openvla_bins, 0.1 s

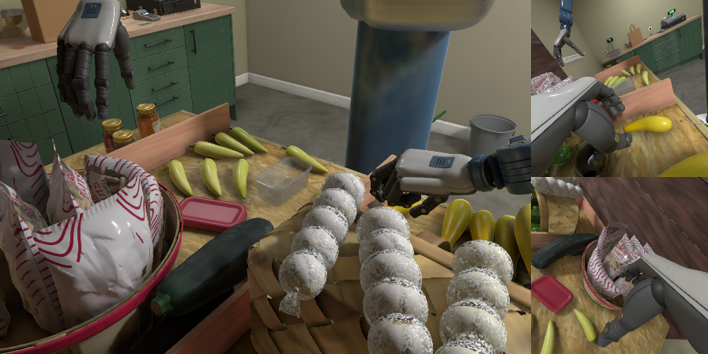R -316 -172 880, 2 85 53, -11 53 -84, 136, tips 21 -15 175, 30 148 177, 6 149 178, -18 150 173, -40 147 146. L 295 53 916, -17 60 78, 84 50 -20, 55, tips 22 -29 177, 33 -105 178, 9 -105 178, -15 -57 94, -30 -56 85. Camera 1467, -2 -85 -53

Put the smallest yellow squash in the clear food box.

128 128 128 128 128 128 255 128 128 128 128 128 128 128 128 128 128 128 128 128 128 128 127 132 136 126 128 129 82 128 128 128 128 128 128 128 128 128 128 128 128 128 128 128
